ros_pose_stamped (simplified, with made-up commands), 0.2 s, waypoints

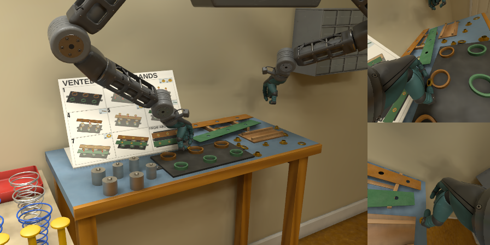R 357 -315 112, 0 -1 -100, 98 -21 1, 21, tips 16 22 106, 17 72 107, 6 43 74, -10 40 66. L 230 95 14, -10 -14 -98, -74 67 -3, 19, tips 17 -23 106, 17 -71 108, 6 -44 74, -10 -40 66. Base. Camera -888 511 500, 89 -32 -31, -34 -94 0
right_pose: {position: {x: 0.3570, y: -0.3147, z: 0.1115}, orientation: {x: 0.779, y: 0.627, z: -0.001, w: 0.005}}
right_gripper: {position: 0.0209}
right_thumb: {thumb_x: 0.0164, thumb_y: 0.0217, thumb_z: 0.1062}
right_index: {index_x: 0.0167, index_y: 0.0719, index_z: 0.1073}
right_middle: {middle_x: 0.0063, middle_y: 0.0433, middle_z: 0.0741}
right_ring: {ring_x: -0.0102, ring_y: 0.0403, ring_z: 0.0662}
left_pose: {position: {x: 0.2296, y: 0.0950, z: 0.0142}, orientation: {x: 0.402, y: -0.911, z: 0.047, w: 0.074}}
left_gripper: {position: 0.0190}
left_thumb: {thumb_x: 0.0166, thumb_y: -0.0232, thumb_z: 0.1064}
left_index: {index_x: 0.0168, index_y: -0.0706, index_z: 0.1077}
left_middle: {middle_x: 0.0062, middle_y: -0.0436, middle_z: 0.0745}
left_ring: {ring_x: -0.0101, ring_y: -0.0404, ring_z: 0.0663}
base: {forward: 0.0000, left: 0.0000, turn_left: 0.000}

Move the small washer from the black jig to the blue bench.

right_pose: {position: {x: 0.3570, y: -0.3146, z: 0.1115}, orientation: {x: 0.779, y: 0.628, z: -0.001, w: 0.005}}
right_gripper: {position: 0.0211}
right_thumb: {thumb_x: 0.0164, thumb_y: 0.0217, thumb_z: 0.1066}
right_index: {index_x: 0.0165, index_y: 0.0719, index_z: 0.1073}
right_middle: {middle_x: 0.0063, middle_y: 0.0433, middle_z: 0.0742}
right_ring: {ring_x: -0.0102, ring_y: 0.0403, ring_z: 0.0663}
left_pose: {position: {x: 0.2283, y: 0.0943, z: 0.0075}, orientation: {x: 0.399, y: -0.912, z: 0.048, w: 0.076}}
left_gripper: {position: 0.0192}
left_thumb: {thumb_x: 0.0166, thumb_y: -0.0230, thumb_z: 0.1064}
left_index: {index_x: 0.0166, index_y: -0.0708, index_z: 0.1080}
left_middle: {middle_x: 0.0062, middle_y: -0.0437, middle_z: 0.0732}
left_ring: {ring_x: -0.0101, ring_y: -0.0404, ring_z: 0.0664}
